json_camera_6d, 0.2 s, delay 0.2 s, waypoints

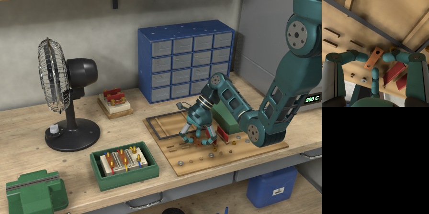R 138 128 1340, -2 85 52, 93 -18 32, 39, tips 0 -28 136, 24 14 136, -24 14 137. Base. Camera 833, 2 -85 -53
{"arm": {"position": [0.138, 0.128, 1.340], "rotation": [-0.369, -0.494, 0.788, 0.929, -0.176, 0.325], "gripper": 0.039, "thumb": [0.000, -0.028, 0.136], "index": [0.024, 0.014, 0.136], "middle": [-0.024, 0.014, 0.137]}, "base": [0.000, 0.000, 0.000]}

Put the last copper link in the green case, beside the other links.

{"arm": {"position": [0.138, 0.131, 1.342], "rotation": [-0.369, -0.494, 0.787, 0.929, -0.176, 0.325], "gripper": 0.032, "thumb": [0.000, -0.023, 0.136], "index": [0.021, 0.012, 0.136], "middle": [-0.020, 0.011, 0.137]}, "base": [0.000, 0.000, 0.000]}
